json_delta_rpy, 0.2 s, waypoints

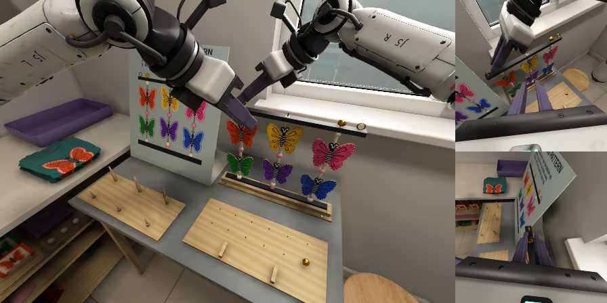R 647 113 1057, 28 64 -71, 91 -41 -1, 16. L 496 80 1072, 56 -41 -72, -60 -80 0, 23. Base. Camera 154 23 1252, 77 21 -60, 26 -96 0

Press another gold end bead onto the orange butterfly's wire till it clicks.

{"right": {"position": {"x": 0.1, "y": -0.3, "z": -6.0}, "rotation": {"roll": 0.1, "pitch": -0.5, "yaw": -0.1}, "grip": 0.00}, "left": {"position": {"x": 0.0, "y": -0.1, "z": 0.1}, "rotation": {"roll": -0.2, "pitch": -0.2, "yaw": -0.2}}}
